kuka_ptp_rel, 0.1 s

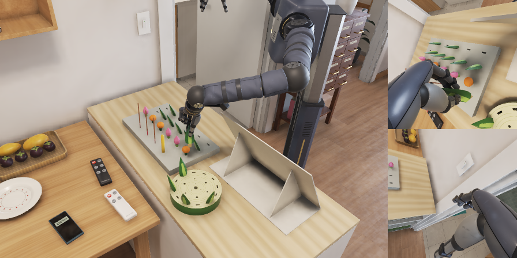R joints 145 56 -112 136 92 -78 78, 402 -181 455, 0 0 -100, 100 0 0, 96, tips 15 -12 123, 21 106 124, 4 106 125, -13 107 122, -28 104 102. L joints 78 80 -93 82 121 -65 -97, 474 483 189, 16 15 -98, -11 99 13, 7, tips 16 -37 125, 23 -58 125, 6 -58 125, -10 -41 62, -22 -40 56. Torso joints 821. Base. Camera 412 1485 959, 4 -80 -60, -100 -6 2

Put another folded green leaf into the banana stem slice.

L: PTP_REL {A1 -0.56, A2 0.15, A3 0.48, A4 -2.19, A5 0.30, A6 -4.73, A7 -8.01}
L: GRIP(0.0)
